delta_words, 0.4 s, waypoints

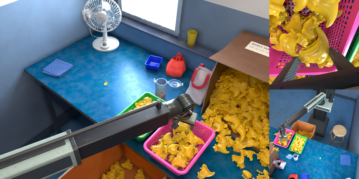R 235 979 805, 13 93 33, -91 -2 40, 77. Camera 1065, 0 67 74, 100 1 0

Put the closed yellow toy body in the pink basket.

R right 0 open 17
